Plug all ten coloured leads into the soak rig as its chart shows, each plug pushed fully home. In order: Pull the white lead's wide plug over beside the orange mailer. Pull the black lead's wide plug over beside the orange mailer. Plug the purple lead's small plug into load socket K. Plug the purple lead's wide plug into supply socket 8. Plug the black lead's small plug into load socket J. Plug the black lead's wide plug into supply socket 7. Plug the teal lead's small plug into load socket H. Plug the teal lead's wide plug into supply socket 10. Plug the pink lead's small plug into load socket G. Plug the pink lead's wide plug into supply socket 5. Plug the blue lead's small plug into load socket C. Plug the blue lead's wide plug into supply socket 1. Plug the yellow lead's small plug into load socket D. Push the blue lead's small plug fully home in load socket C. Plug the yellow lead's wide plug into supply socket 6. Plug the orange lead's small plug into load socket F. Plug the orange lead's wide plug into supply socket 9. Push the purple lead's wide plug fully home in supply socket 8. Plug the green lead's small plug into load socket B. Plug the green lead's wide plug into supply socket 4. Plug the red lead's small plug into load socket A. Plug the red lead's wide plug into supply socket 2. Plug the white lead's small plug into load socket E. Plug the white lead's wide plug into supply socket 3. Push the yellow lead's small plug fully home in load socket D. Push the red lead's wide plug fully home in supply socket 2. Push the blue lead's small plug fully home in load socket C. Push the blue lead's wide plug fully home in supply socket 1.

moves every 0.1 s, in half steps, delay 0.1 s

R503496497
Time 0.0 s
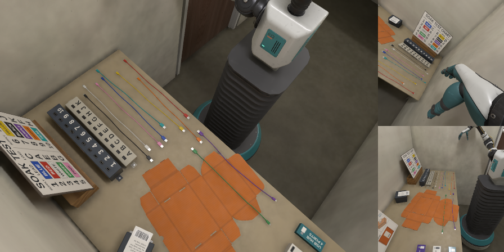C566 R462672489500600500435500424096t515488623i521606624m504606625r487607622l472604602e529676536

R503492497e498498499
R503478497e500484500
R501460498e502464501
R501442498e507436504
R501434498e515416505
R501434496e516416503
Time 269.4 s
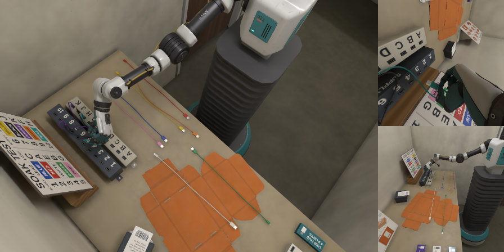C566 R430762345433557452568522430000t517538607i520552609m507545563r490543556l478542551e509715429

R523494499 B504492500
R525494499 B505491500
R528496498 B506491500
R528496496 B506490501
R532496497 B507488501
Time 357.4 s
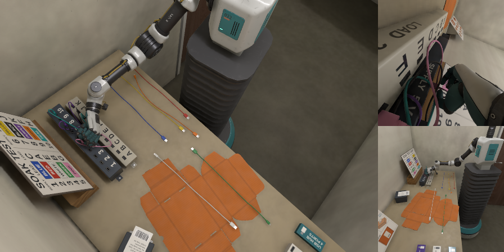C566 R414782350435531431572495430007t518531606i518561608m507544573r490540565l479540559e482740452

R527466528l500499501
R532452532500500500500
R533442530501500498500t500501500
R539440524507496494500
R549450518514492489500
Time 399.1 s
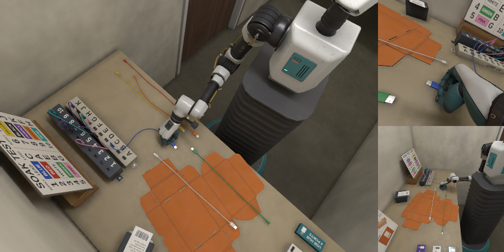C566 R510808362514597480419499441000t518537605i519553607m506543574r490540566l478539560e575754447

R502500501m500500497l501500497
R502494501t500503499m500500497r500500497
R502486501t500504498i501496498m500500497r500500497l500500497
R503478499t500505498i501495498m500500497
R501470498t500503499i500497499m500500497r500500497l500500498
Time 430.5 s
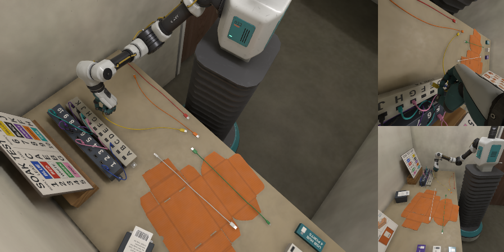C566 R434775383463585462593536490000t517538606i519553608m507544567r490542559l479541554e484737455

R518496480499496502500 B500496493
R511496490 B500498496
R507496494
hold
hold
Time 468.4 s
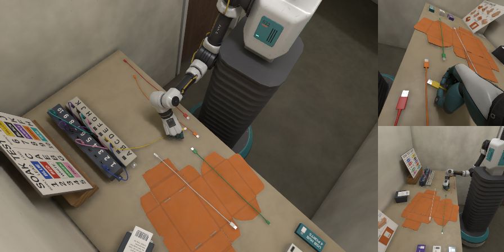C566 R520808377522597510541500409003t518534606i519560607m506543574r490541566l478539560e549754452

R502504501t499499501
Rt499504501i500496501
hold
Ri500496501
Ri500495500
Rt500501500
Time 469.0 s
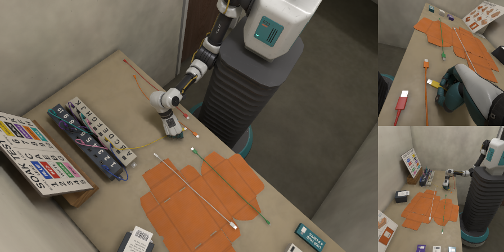C566 R520808377522597510541500409000t518538606i519557608m506543574r490541566l478539560e549754452

Ri501495500
Rt500499500i500499500
Rt500502498i501496498m500501498r500500498l501500498
Rm500500497r500500497
R501496503t500503499l501500497
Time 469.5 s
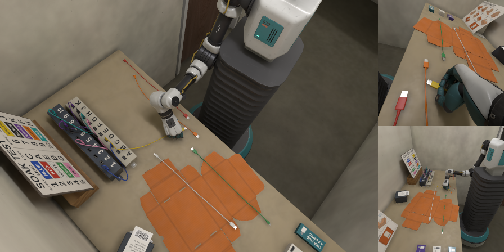C566 R520808377522597510541500409000t518538606i519553607m506543573r490541566l478539559e549754452

R501488503m500500497r500500497
R502480501i500496499m500500497r500500497l500500498
R503474499m500500497l500500498
R503466499t500502499i500498499m500500497r500500497l500500498
R503458499r500501498l500501498
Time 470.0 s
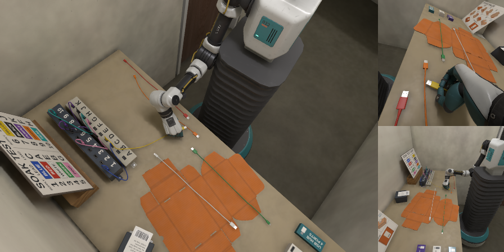C566 R520805377522597510541500409000t518538606i519552608m506543569r490540561l479540556e549754452

R502448501t500503499i501498499m500501499
R502444501
R502450501
R503464499
R503478499
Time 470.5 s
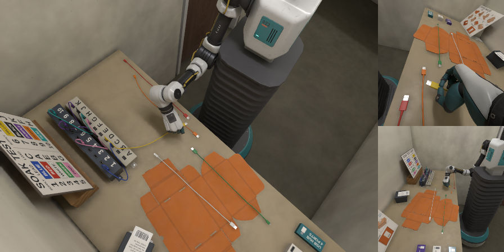C566 R520795378522597510541500409000t518538606i520553608m506544567r490541559l479541554e549754453

hold
hold
hold
R484476491496498505500i500497498
R466450484492496510500t500504498i500496498m500500499r499501499
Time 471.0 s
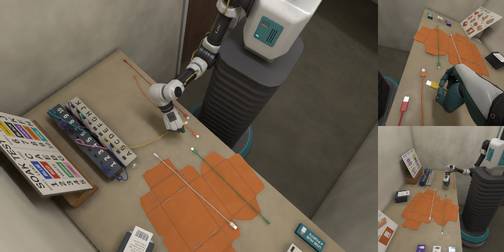C566 R520792377522597510541500409000t518538606i520553608m506544567r490541559l479541554e549754453

R449424477490496515500l500500499
R443412477489494517500m500500498
R443402477485494520500r500500499
R442396479485492520500
R447394483485492522500l500501499
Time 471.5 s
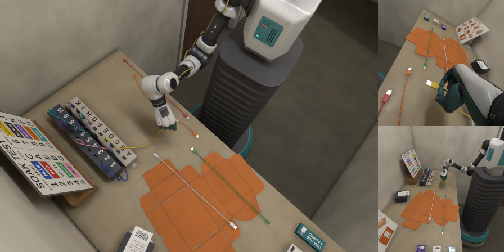C566 R507774372509600501545497411000t518538606i519552608m506544565r490542558l478541553e539751449

R446394485487492523500
R446396485487492523500
R443396481487492523500
R440400478486492524500
R437404474484490524500
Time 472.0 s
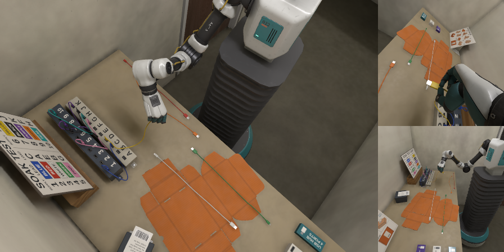C566 R493750368492599490551496414000t518538606i519552608m506544565r490542558l478542552e527744444

R432410470483490526500
R427412468483492526500
R424416465483492526500
R422420464484492524500
R422420464484492524500
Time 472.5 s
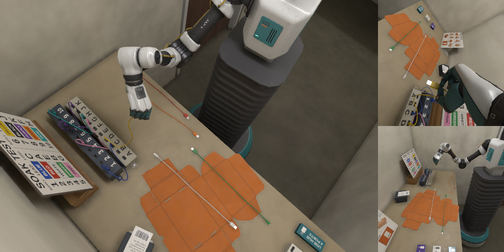C566 R475730360474593476558496419000t518538606i519552608m506544565r490542558l478542552e515733437

R422420464483492526500
R422430458481492527500
R422446447480490529500
R427474429477490530500m500500501l501499501
R436504418476490531500m500500502r500500501
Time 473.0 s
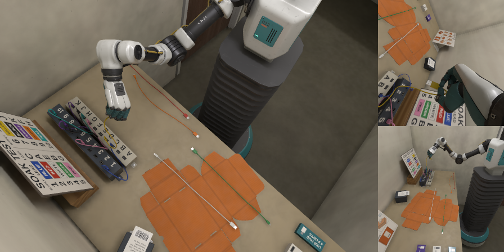C566 R455715349458582461565497424000t518538606i519552608m506544565r490542558l478541552e507719429

R447540418479490530500r500500502l501499502
R453566425481490531500m500500502
R458588450485492526500
R460602477489492521500r500500501l500500501
R460606508493494517500m500500501
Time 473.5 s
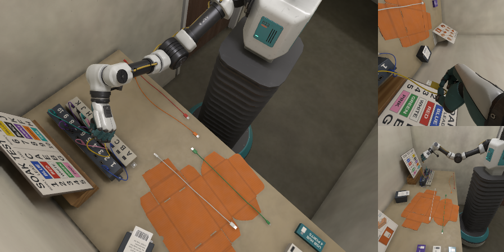C566 R441727332446565446571501430000t518538606i519552608m506544567r490542560l479540554e508714421

R461604527495496511500
R466598540495500507500
R470586542496502505500
R475572541m500500499r500500499l501500499
R479556535498502504500m500500498r500500498
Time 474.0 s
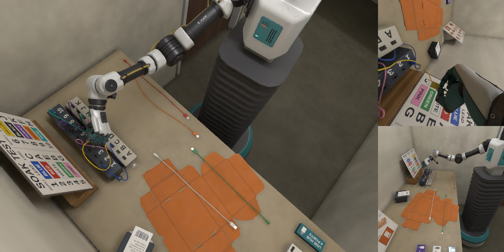C566 R432750338442558443572504431000t518538606i519552608m506544568r490542560l478540555e506717427

R488532523l500501498
Rm500501498r500501498
hold
hold
hold
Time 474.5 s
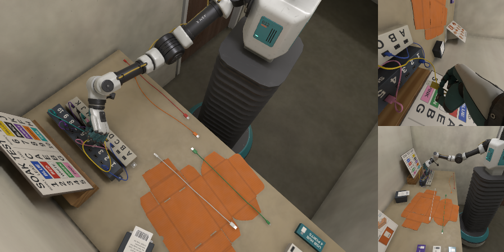C566 R429756342441557443571504430000t518538606i519552608m506545565r490543558l478541553e505717429

hold
R506494502
hold
R506494502
hold
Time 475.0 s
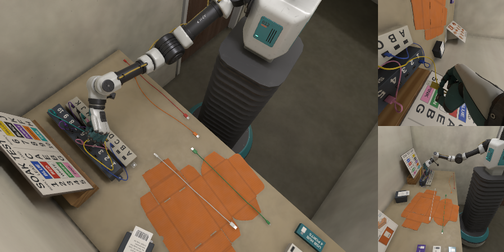C566 R430756342441558443571504430000t518538606i519552608m506545565r490543558l478541553e505718430

hold
hold
R506494500
R509494499 B501499499
R512496496 B501498499
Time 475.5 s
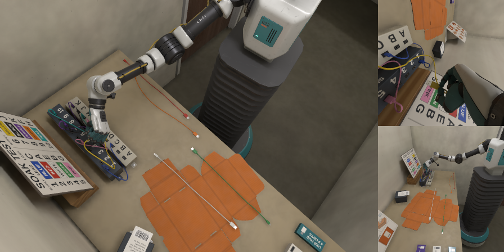C566 R430756342441558443571504430000t518538606i519552608m506545565r490543558l478541553e505718430

R515496495 B502496498
R520496493 B503495497
R523496492500498500500 B504494496
R528498490 B504493496
R531496487 B505492495
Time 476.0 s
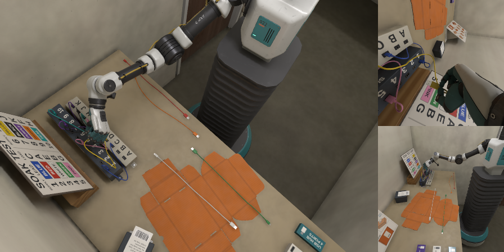C566 R430756342441558444571504430000t518538606i519552608m506545565r490543558l478541553e504720431

R536494486500498500500 B506491495
R537496487500496500500 B507490494
R542496484 B507489493
R545498483500496500500 B507488493
R547496481 B508487493
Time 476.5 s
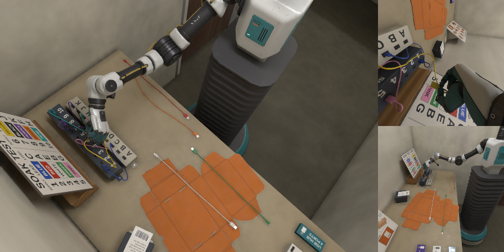C566 R429756342441558444571504430000t518538606i519552608m506545565r490543558l478541553e502725433

R550494480500496500500 B508487492
R550496480500496500500 B509487491
R553496476 B509486491
R555496477500496500500 B509485491
R555498476500496500500 B509485491
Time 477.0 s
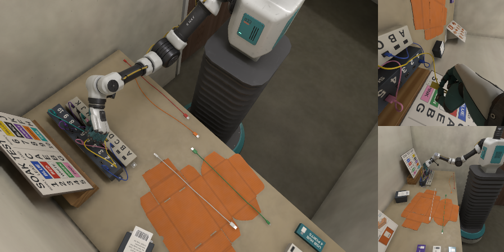C566 R429756342441558444571504430000t518538606i519552608m506545565r490543558l478541553e500730435

R556496478499496502500 B510485491
R556496476499496502500 B510484491
R556496476500496500500 B509484491
R555496477500496500500 B509485491
R554496479500496500500 B509486491
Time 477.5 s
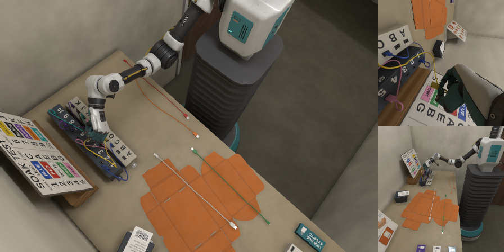C566 R429756343441558444571504430000t518538606i519552608m506545565r490543558l478541553e499735436

R555496477500496500500 B509486491
R555496476500496500500 B509486492
R550496479500496500500 B509486492
R547498480500496500500 B508487492
R545496481500496500500 B508488492
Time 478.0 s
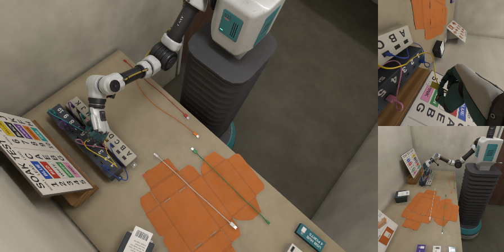C566 R429756343441558444571504430000t518538606i519552608m506545565r490543558l478541553e498738436

R544496483 B507489493
R541496484500498500500 B507489494
R537496485500498500500 B506490494
R532496487 B505491495
R530496489500498500500 B505492495
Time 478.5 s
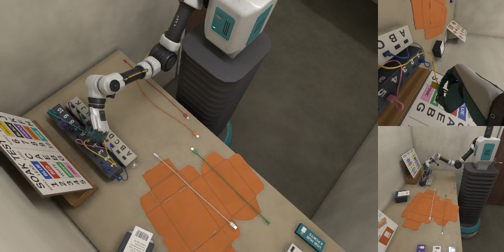C566 R429756343441558444571504430000t518538606i519552608m506545565r490543558l478541553e498740436

R527496490 B504494496
R521496491500498500500 B503495497
R518498492 B502496498
R513496495 B502497498
R509498498
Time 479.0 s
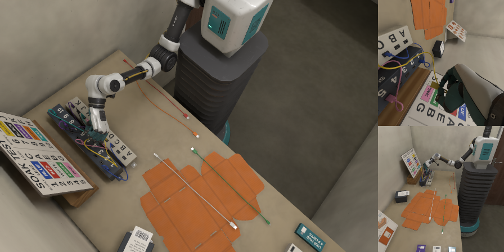C566 R429756343441558444571504430000t518538606i519552608m506545565r490543558l478541553e498740435

hold
hold
R504496501
hold
hold
hold
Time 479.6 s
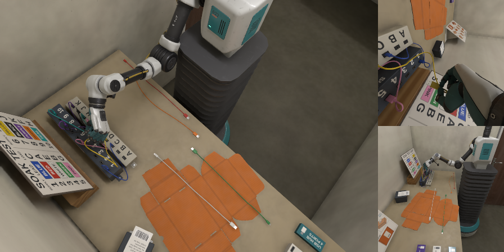C566 R429756343441558444571504430000t518538606i519552608m506545565r490543558l478541553e498740435

hold
R483500512500498502500
R459504528499498504500
R434506545499498506500
R425506551499498506500
R421512552497498505500
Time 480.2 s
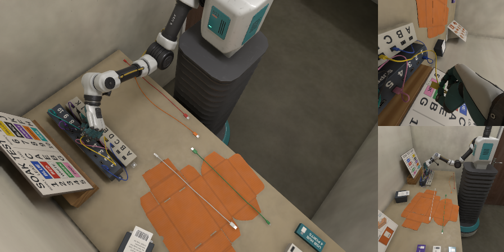C566 R423757347440557443571505430000t518538606i519552608m506545565r490543558l478541553e493740439

R426524547
R444546528497500503500
R465562510
R482568496
R491562494
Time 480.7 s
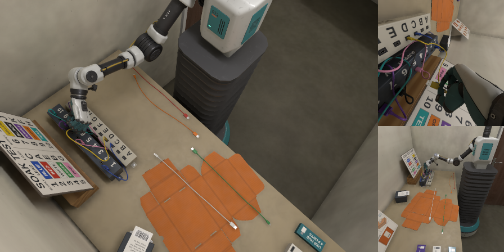C566 R407765355439554441572506431000t518538606i519552608m506545565r490543558l478541553e481737446

R495550493
R499538496
R500520498
hold
hold
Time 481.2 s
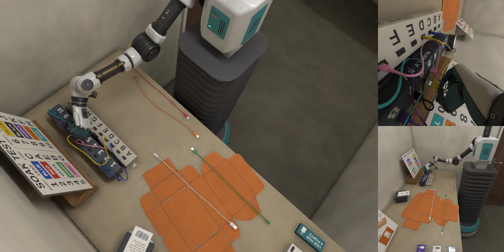C566 R405777354439554441572506431000t518538606i519552608m506545565r490543558l478541553e479735444

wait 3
R502498498
hold
hold
R502496500
hold
hold
R502498500506510501500
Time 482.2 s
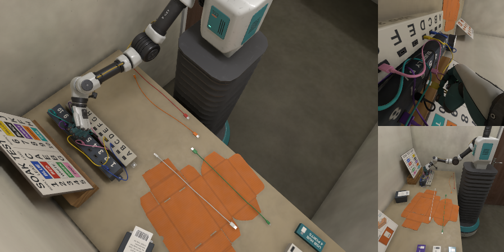C566 R405777354439553441572506431000t518538606i519552608m506545565r490543558l478541553e479735444

R502502498509518504500
R505504497511526507500
R504504499511524507500
R503504497507518504500
R501502496503508503500
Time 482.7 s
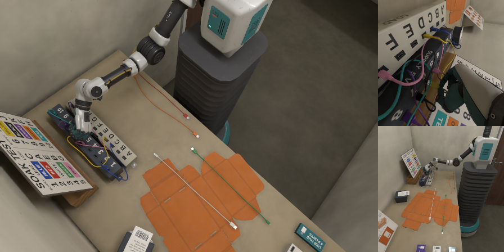C566 R405778354430555455561513421000t518538606i519552608m506545565r490543558l478541553e484737442

R499504494m500499501r500499500
R499502494r500499501l501499501
R502502492m500499502
R504502493r500500502l501499502
Rm500500502
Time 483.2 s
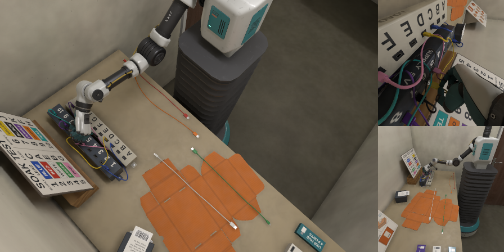C566 R404779353429555457559514420000t518538606i519552608m506544566r490542559l479540553e485736440

Rr500500501
hold
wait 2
R504498499500500502500
R508498502492498508500
R511500505484496515500
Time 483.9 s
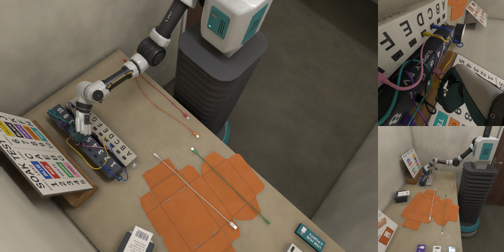C566 R404779352428554456559514420000t518538606i519552608m506544568r490542560l479540555e485736439

R512502509477496519500
R514504511475494519500
R511504515479492510500
R509504514485488501500
R507504514490484491500t501505497i501495497
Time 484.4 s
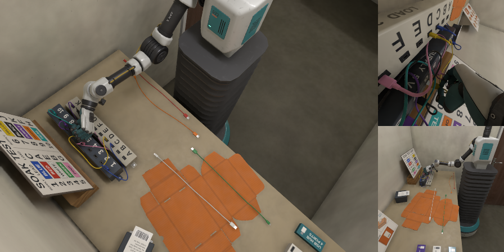C566 R406779354425538446561507421000t518538606i519552608m506544568r490542560l479540555e488742446

R505504515491482488500t501506497m500500499r500500499l500500499
R503504513491484488500i501494497l500501499
R500502510492486492500t501507496i501493496m500501498r499500498l500501498
R501502506495492495500t501508496m500501498r499501498
Ri502492495m500501498
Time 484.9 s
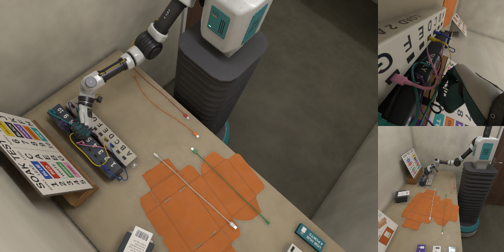C566 R406780356435539435570496428000t517538606i519552608m506544566r490542559l479541553e481740451

hold
Rt502509496m500500498r500501498l500501499
hold
hold
hold
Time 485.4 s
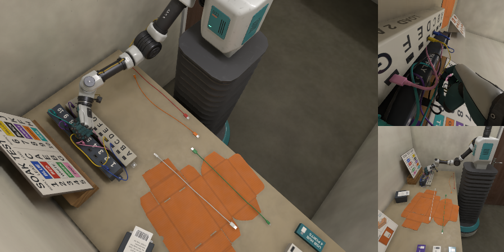C566 R407780355436540434570495429000t518539606i522553609m506545564r490543557l478542552e480739451

R501510506t501511494i499488492m500500499l500500499
R501516506t501511493
R500520508i500487491
R502522509t502511493
R502526509
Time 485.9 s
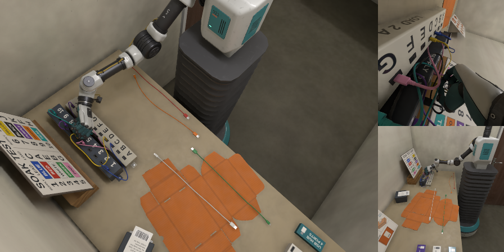C566 R406781356436539434570495429000t516540606i519553608m506545563r490543556l478542551e480738451

R503528507
R501528506
R503526507
hold
hold
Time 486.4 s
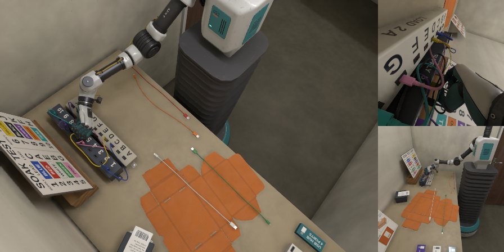C566 R406782356436538434570495429000t516540606i519553608m506545563r490543556l478542551e479738450

R503526507
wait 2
R503520507
R503512505502500500500
R502506502500500500500
R502498502
R502496502t503507495i502492494m500500502r500499502l501499501
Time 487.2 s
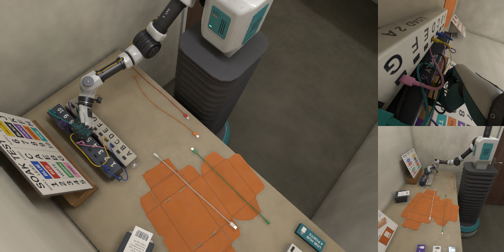C566 R406782356436539434570495429000t516540606i519553608m506545563r490543556l478542551e479738451

Rt502501499i501499498m500499507r501496504l501498505
R505494503t501496500i499505499r500498508l501497506
R509492504i498505500m500498508r500499507l501498507
R513486507t500495501i498505500m500500506r500500505
R515478507t500498501r500500502l500500502
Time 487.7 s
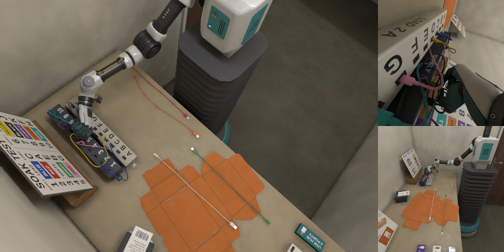C566 R406782357436539434570495429000t518537606i519557608m506543570r490540563l479539557e480739452

R518470512i500501500r500500502l500500501
R521462517t500499500i500501500r500500501
R523448524
R530438531t500499500
R540436550
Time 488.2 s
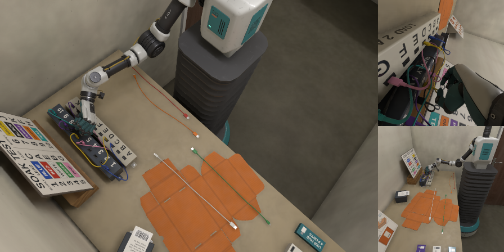C566 R410775360436539434570495429002t517535606i518560608m506544574r490540566l479539559e485744457

R554446570500502500500
R564462587502502500500
R569476594504500501500
R566498597511494498500
R559516600519490496500
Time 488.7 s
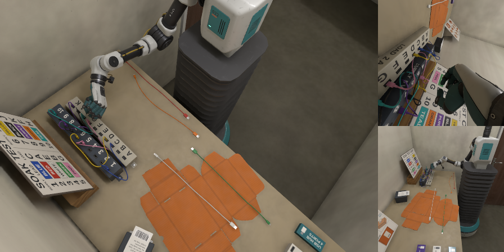C566 R422765376435540435570496428003t517534607i518560608m506544574r490540566l479539560e494751476

R545534599526486494500
R532544595533484491500
R520548593535484492500
R515542586535486492500
R514534575530488493500
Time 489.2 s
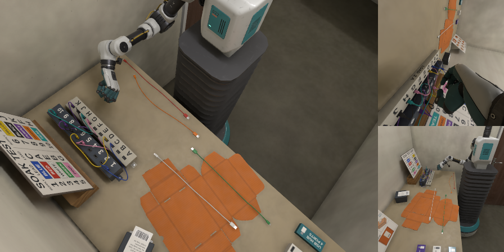C566 R432773399444556439577506436003t517534607i518560608m506544574r490540566l479539560e494748500

R511524560524490493500
R508514537515494495500
hold
R502500500
hold
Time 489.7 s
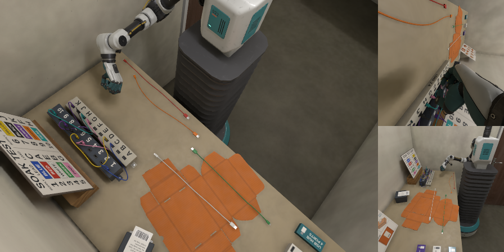C566 R434779412451568445581513443003t517534607i518560608m506544574r490540566l479539560e490743509

hold
hold
hold
R500500498
hold
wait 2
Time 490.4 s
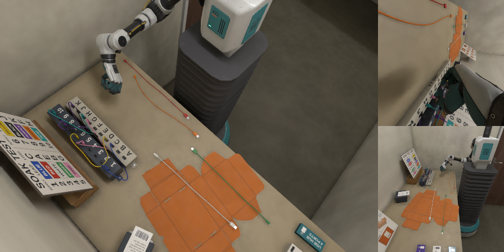C566 R434779412451568446581513443003t517534607i518560608m506544574r490540566l479539560e490743508

B500500501
B499504508
B497512523
B495522540
B493529554
B491535564
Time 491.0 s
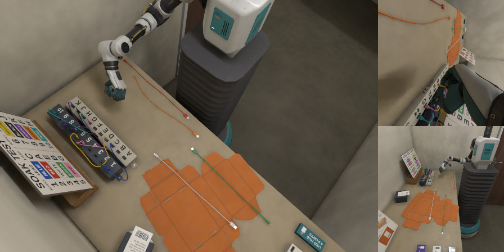C566 R442779400455568442585513449003t517534607i518560608m506544574r490540566l479539560e491743502

R503496497 B489538571
B489539574
B490537572
B491534565
B492529554
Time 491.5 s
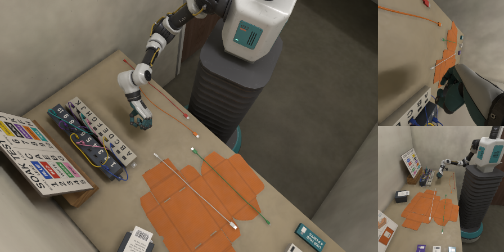C566 R476779364471568433595513472003t517534607i518560608m506544574r490540566l479539560e497743476

B494522540
B497512524
hold
hold
hold
